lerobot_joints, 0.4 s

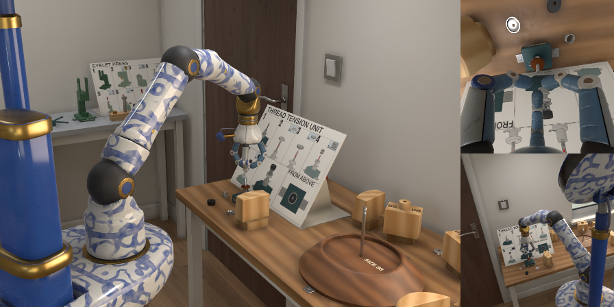R joints 3 38 3 79 -2 62 -25, 603 -4 121, 1 0 -100, 90 44 1, 16, tips 0 -17 133, 14 8 133, -14 8 133. Torso joints 487. Base. Camera -723 -926 719, 76 57 -32, 60 -80 0
{"j1.pos": 2.6, "j2.pos": 38.4, "j3.pos": 3.2, "j4.pos": 79.0, "j5.pos": -2.1, "j6.pos": 62.3, "j7.pos": -25.1, "grip.pos": 12, "thumb_x.pos": 0.0, "thumb_y.pos": -17.1, "thumb_z.pos": 132.7, "index_x.pos": 13.5, "index_y.pos": 8.0, "index_z.pos": 132.5, "middle_x.pos": -13.6, "middle_y.pos": 8.0, "middle_z.pos": 132.5, "t1.pos": 487.2, "forward.pos": 0.0, "left.pos": 0.0, "turn_left.pos": 0.0}

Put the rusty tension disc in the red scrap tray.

{"j1.pos": 2.6, "j2.pos": 39.9, "j3.pos": 4.0, "j4.pos": 81.5, "j5.pos": -3.0, "j6.pos": 58.6, "j7.pos": -28.2, "grip.pos": 27, "thumb_x.pos": 0.0, "thumb_y.pos": -27.3, "thumb_z.pos": 132.4, "index_x.pos": 23.6, "index_y.pos": 13.7, "index_z.pos": 132.7, "middle_x.pos": -23.5, "middle_y.pos": 13.7, "middle_z.pos": 132.7, "t1.pos": 487.2, "forward.pos": 0.2, "left.pos": 0.0, "turn_left.pos": 0.0}
